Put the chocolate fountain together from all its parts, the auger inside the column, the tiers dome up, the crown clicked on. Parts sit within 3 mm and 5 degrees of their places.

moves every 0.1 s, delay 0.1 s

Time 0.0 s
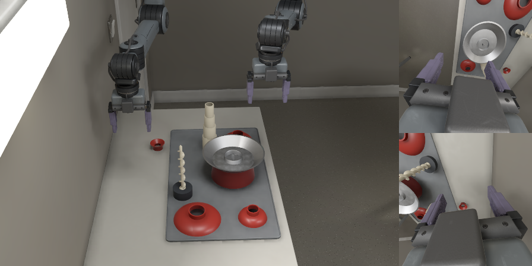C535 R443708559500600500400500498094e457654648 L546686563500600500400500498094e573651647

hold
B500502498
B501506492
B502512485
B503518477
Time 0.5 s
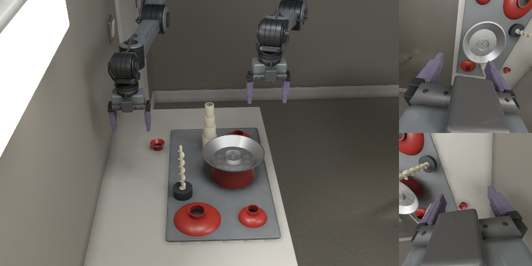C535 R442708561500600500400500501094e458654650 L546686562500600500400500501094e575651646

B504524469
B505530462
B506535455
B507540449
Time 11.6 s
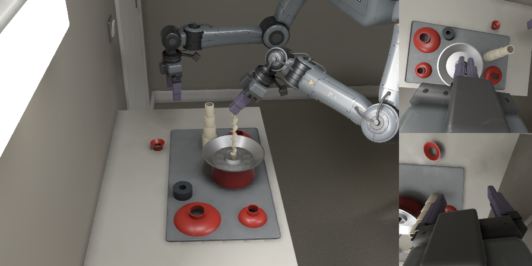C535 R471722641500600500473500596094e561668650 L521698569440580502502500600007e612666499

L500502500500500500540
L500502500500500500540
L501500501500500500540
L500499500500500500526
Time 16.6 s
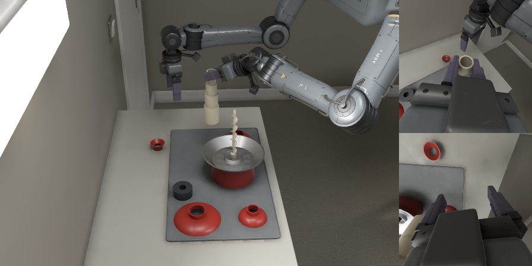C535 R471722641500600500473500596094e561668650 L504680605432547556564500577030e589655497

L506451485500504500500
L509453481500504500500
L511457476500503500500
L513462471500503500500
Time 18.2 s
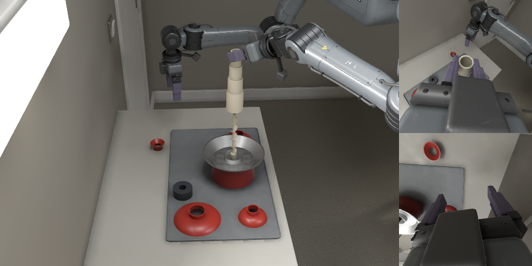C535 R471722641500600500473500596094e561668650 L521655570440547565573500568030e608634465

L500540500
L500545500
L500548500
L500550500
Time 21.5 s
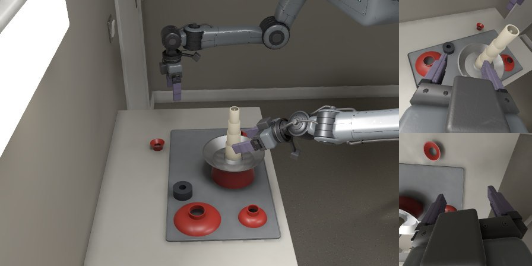C535 R471722641500600500473500596094e561668650 L522713536425556536543499590077e630643468

L472529468498483496500
L469530472498484496500
L468531476498484496500
L468532480499483496500
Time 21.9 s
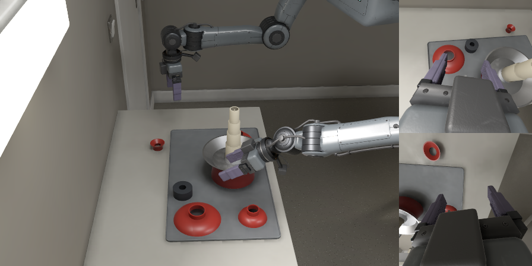C535 R471722641500600500473500596094e561668650 L510725525422560518522500597077e624652476

L468535484499483495500
L469536488499483495500
L470536491499483495500e468518537
L475532495500486496500e469513535
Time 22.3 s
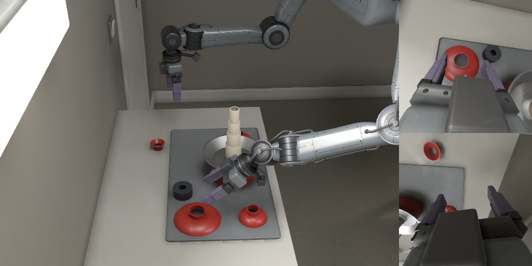C535 R471722641500600500473500596094e561668650 L495743518426567496494500600077e611661491

L481525498500489497500e475509530
L491515499500494498500
hold
hold
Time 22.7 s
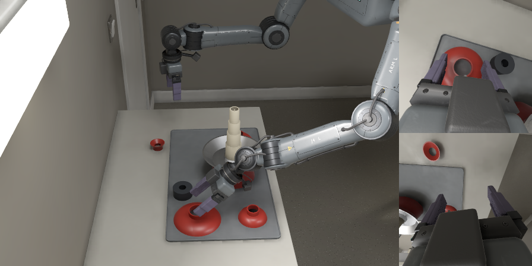C535 R471722641500600500473500596094e561668650 L491748518428568490486499599077e604664499

hold
hold
hold
L500508500
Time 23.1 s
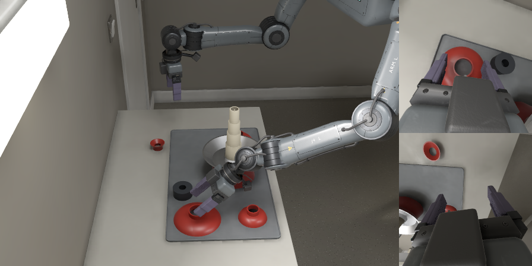C535 R471722641500600500473500596094e561668650 L491748518428568490486500599077e605664499

L500516501
L500517502
L500514500500499500500
L500508499
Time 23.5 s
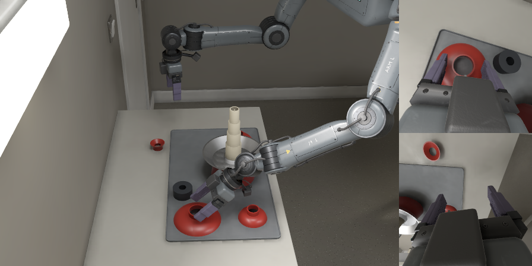C535 R471722641500600500473500596094e561668650 L491755518428568490486500599077e602665504

hold
L500500500
hold
L500500500500500500460
L500500500500500500460
L500500500500500500460
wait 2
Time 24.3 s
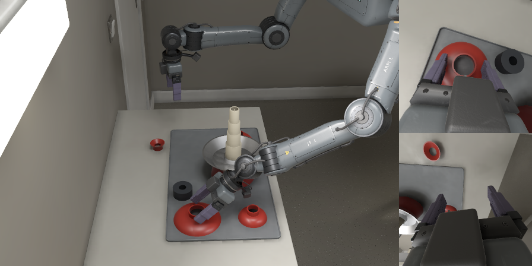C535 R471722641500600500473500596094e561668650 L491755518428568490486499599067e602665505

L500500500500500500460
L500500500500500500460
L500500500500500500490
L500497500500501500490
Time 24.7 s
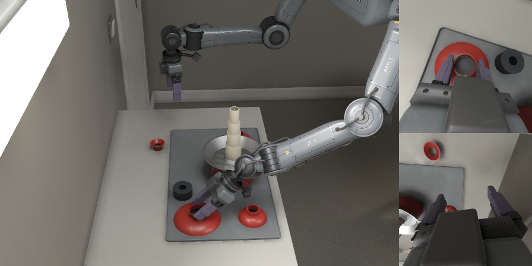C535 R471722641500600500473500596094e561668650 L491755518428568490486499599051e602665505

L500483501500502500490
L500466500500503500500
L500454501500505500500
L501449502500507500500e513485466
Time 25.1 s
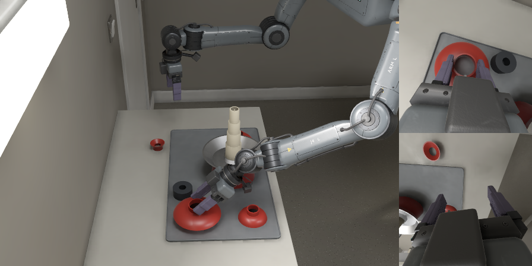C535 R471722641500600500473500596094e561668650 L491745518427568492489500599051e607663496

L501446504500508500500
L501446505500508500500
L503447508500508500500
L505447510500508500500e505484479
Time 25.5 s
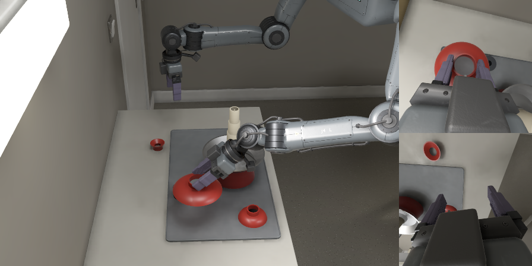C535 R471722641500600500473500596094e561668650 L492718521427568502503500600051e611656483

L506447512500508500500e503485481
L508449515501508500500e501487485
L511452521501508500500e499490489
L515456527500507500500e497493493
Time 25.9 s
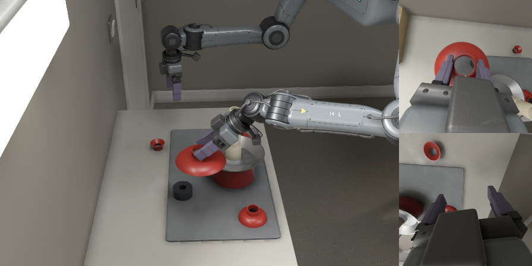C535 R471722641500600500473500596094e561668650 L496695528428568511515500599051e612650476

L520464534500507500500
L523473540500508500500
L525483545501508500500
L527492547501508500500
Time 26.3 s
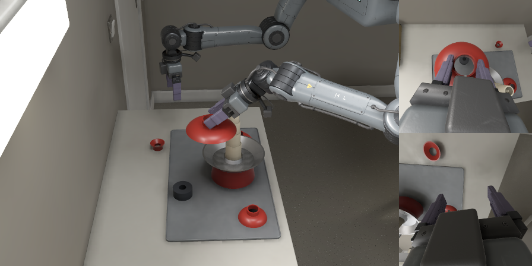C535 R471722641500600500473500596094e561668650 L505683542429568518525500597051e611650477

L529501548500508500500
L528506547500507500500
L524507540500506500500e502508510
L519507531500505500500
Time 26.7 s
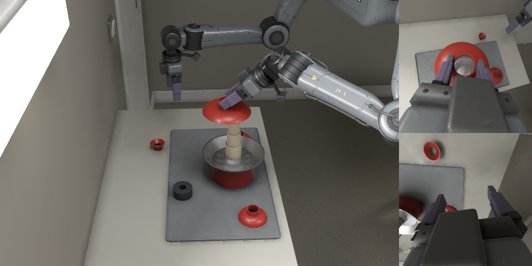C535 R471722641500600500473500596094e561668650 L517684563431568526535500594051e612655482

L511504517501503500500
hold
L500500500500501500500
hold
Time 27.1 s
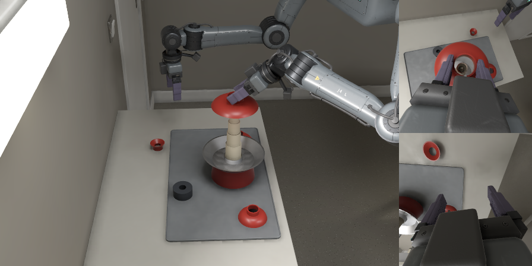C535 R471722641500600500473500596094e561668650 L521685570433568529539499592051e612656483

hold
L499511499
L499522499
L500530499
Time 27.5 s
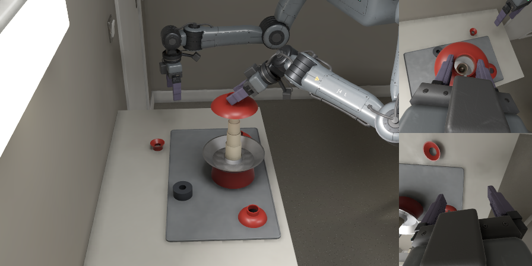C535 R471722641500600500473500596094e561668650 L521689569433568529539500592051e614656483

L500536499
L501540499500500499500e504504503
L501540500e502505505
L500533500e502505506
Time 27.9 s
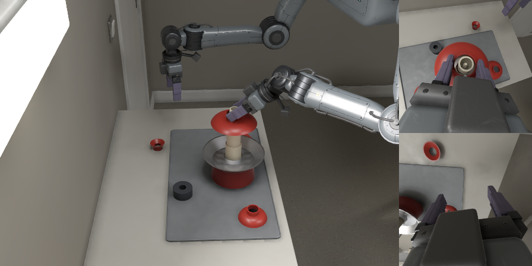C535 R471722641500600500473500596094e561668650 L521705569433569529539499592051e616658485

L500524500e502504506
L500518500e501503505
L501515500e500503504
L501508500e500502502
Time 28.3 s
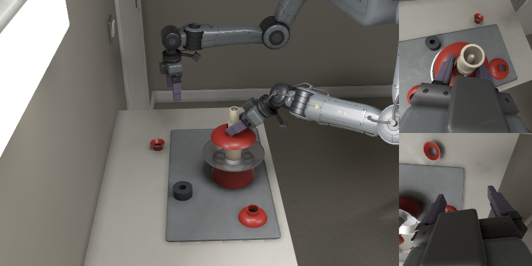C535 R471722641500600500473500596094e561668650 L521716569433569529539499592051e616660487

L500502500e500500501
hold
hold
L500508500
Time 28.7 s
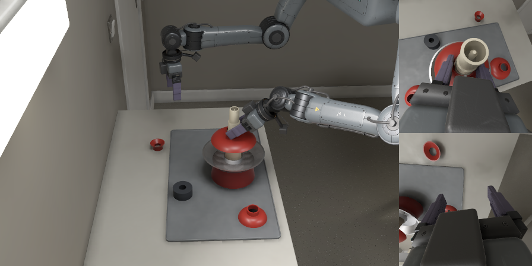C535 R471722641500600500473500596094e561668650 L521717569433569529539499592051e616660487

L500517500
L500520500
L500518500
L500510500
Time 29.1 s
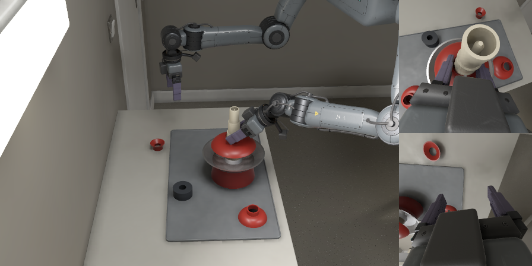C535 R471722641500600500473500596094e561668650 L521724569433569529539499592051e617661490

hold
hold
L500501499500499500524
hold
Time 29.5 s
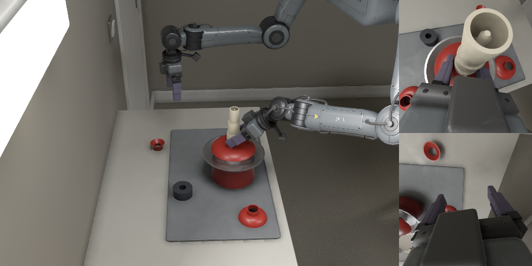C535 R471722641500600500473500596094e561668650 L521725569433569529539499592051e617661490

L500501500
hold
hold
L500500500
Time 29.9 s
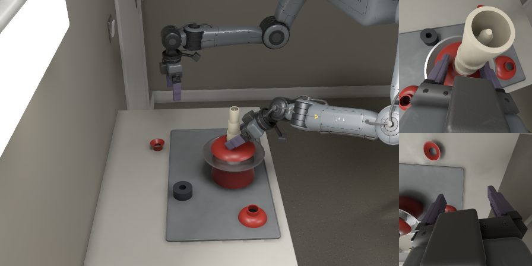C535 R471722641500600500473500596094e561668650 L521726569433569528538499592075e617662490

L506498497
L518496492
L530494493500501500500
L537489500e520492485
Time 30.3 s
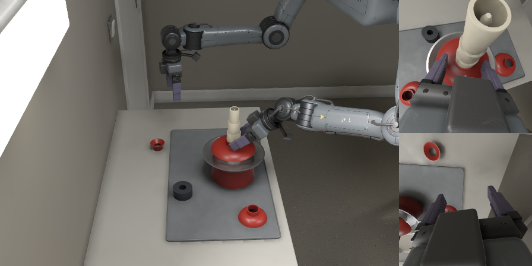C535 R471722641500600500473500596094e561668650 L530723567433569529539499592075e622660486

L541485510500502500500e519495490
L541483518e519499497
L537483527500502500500
L530483535500502501500
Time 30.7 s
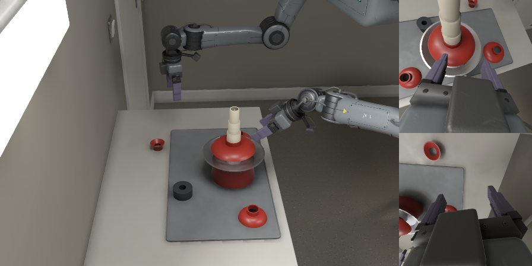C535 R471722641500600500473500596094e561668650 L548716577434569531542499591075e630659485

L520486542500502501500
L511493548500502500500
L500502549500502500500e488522541
L490511547500502500500e482518540
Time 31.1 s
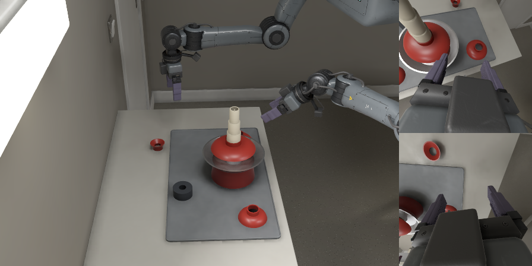C535 R471722641500600500473500596094e561668650 L551714598435568533545499589075e629668500

L483519541500502500500
L480526537500503500500
L478532531
L476535525500502500500
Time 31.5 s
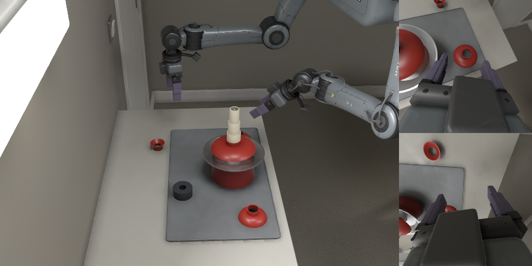C535 R471722641500600500473500596094e561668650 L542725612436568535547500588075e621673516

L475538520500502500500
L475541517500503500500
L478539513
L483533509500502500500
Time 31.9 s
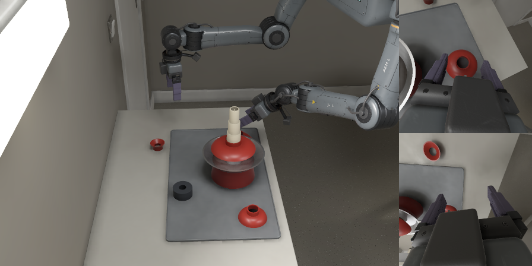C535 R471722641500600500473500596094e561668650 L532742620437568537550500586075e614674530

L489522504e487498513
L495510501
hold
hold
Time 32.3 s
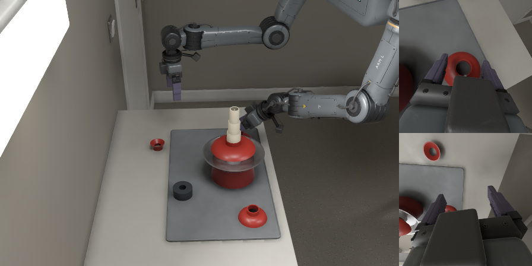C535 R471722641500600500473500596094e561668650 L529748621437568537551500586075e610674534

hold
L500508499
L501515499
L501516500
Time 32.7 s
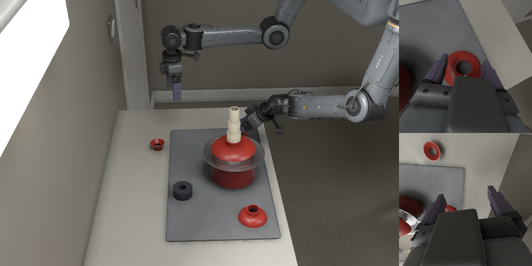C535 R471722641500600500473500596094e561668650 L529751621437568537551500586075e610674535

L501514500
L500509499
hold
hold
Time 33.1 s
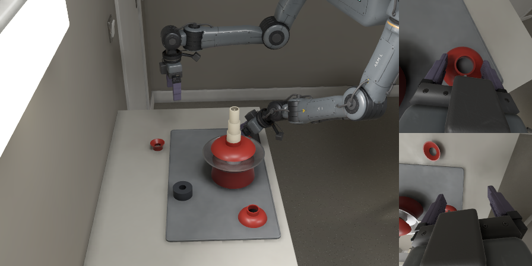C535 R471722641500600500473500596094e561668650 L529755621437568537551500586075e610673537

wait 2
L500500500500500500460
L500500500500500500460
L500500500500500500460
hold
L500500500500500500460
L500500500500500500460
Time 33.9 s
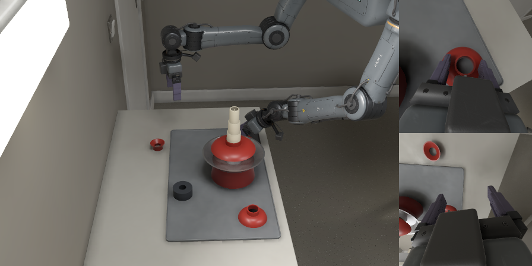C535 R471722641500600500473500596094e561668650 L529755621437568537551500586045e610673537

L500500500500500500460
L500500500500500500490
L500497500500500500490
L500483500500500500490
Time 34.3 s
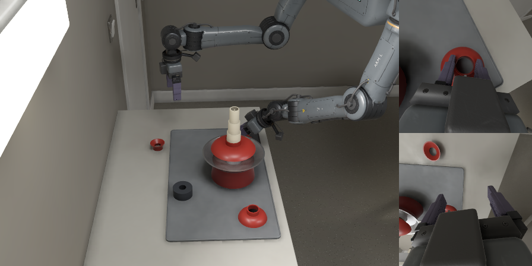C535 R471722641500600500473500596094e561668650 L529755621437568537551500586044e610673537

L500468500500499499500
L500457499500498500500
L500450498e502499480
L500448497501498500500e499498481
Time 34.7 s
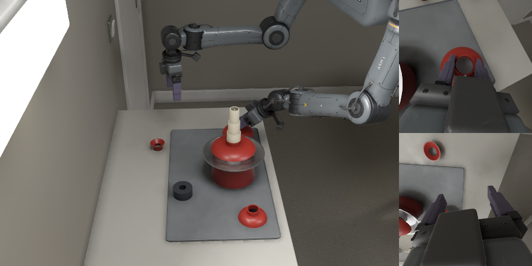C535 R471722641500600500473500596094e561668650 L529737620437568536550500587044e612674529

L498448496500498500500
L498449495500498500500
L498449492500498500500
L498450489500498500500
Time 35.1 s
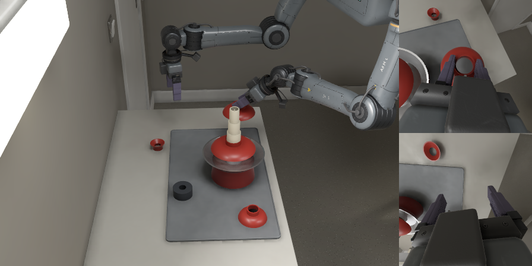C535 R471722641500600500473500596094e561668650 L529716618436568535547499588044e612673523

L497451487500498500500
L496452482500498500500
L495455476500498500500
L494462467500498501500
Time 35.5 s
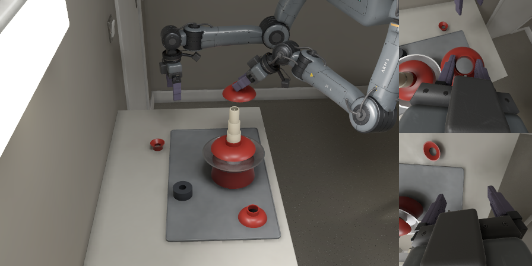C535 R471722641500600500473500596094e561668650 L528694611435568533545499589044e610672518

L493469461500497501500
L492480456
L491490452500498500500
L492499449500498500500
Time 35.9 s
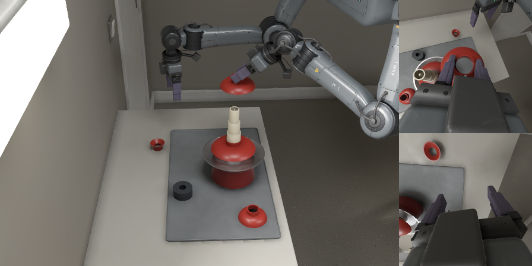C535 R471722641500600500473500596094e561668650 L525683593434568531542500591044e624673515

L492504449500498500500
L493508455500498500500
L494508465500498500500
L496505480
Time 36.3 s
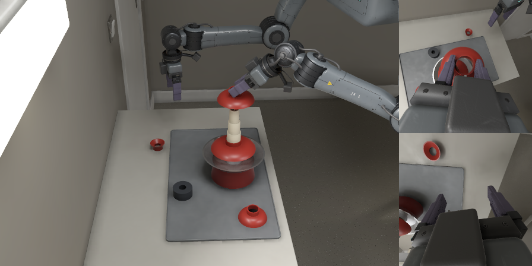C535 R471722641500600500473500596094e561668650 L522685571433568529539499592044e638675526

hold
hold
hold
hold
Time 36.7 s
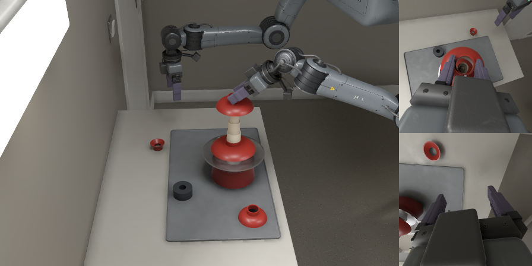C535 R471722641500600500473500596094e561668650 L521685569433568529539499592044e639675526

hold
L500510501499500500500
L500522501
L500529499499500501500
L500532499
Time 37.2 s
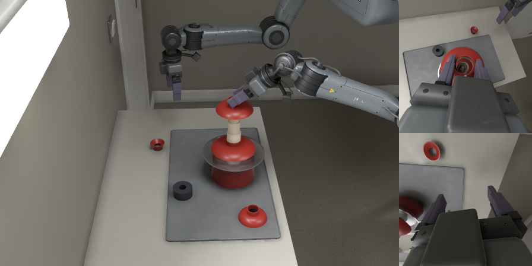C535 R471722641500600500473500596094e561668650 L521694569433568528539501592044e640674521

L501529500
L501523500
L500519500
L500515500
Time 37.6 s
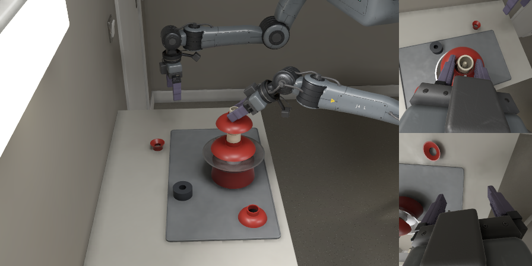C535 R471722641500600500473500596094e561668650 L521704569432568528539501592044e641673519

L500508500
hold
hold
hold
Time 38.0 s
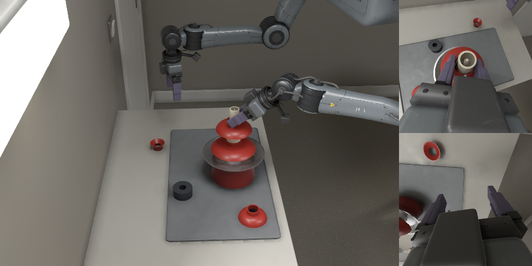C535 R471722641500600500473500596094e561668650 L521707569432568528539501592044e642673519

hold
L500507500
L500515500
L500517500
L500515500
